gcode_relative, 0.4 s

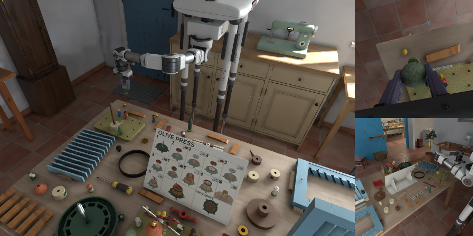R 540 -382 174, 0 0 -100, 1 100 0, 40. Base. Camera 1525 465 972, -69 -33 -64, -44 90 2

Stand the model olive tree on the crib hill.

G91 G1 X0.0 Y0.0 Z0.0 A0.0 B0.0 C0.0 S35.9
M100 (base) 75.5 -7.8 -0.1
